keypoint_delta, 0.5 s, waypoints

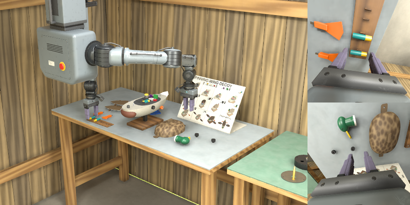R 195 959 2585, 0 100 0, -74 0 67, 33. L -420 1111 2874, -1 100 0, -65 0 -76, 65. Base. Camera 1941, 0 34 94, 100 1 0

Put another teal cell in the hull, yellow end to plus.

R500500500 L501501500527500530475499469 B500500500
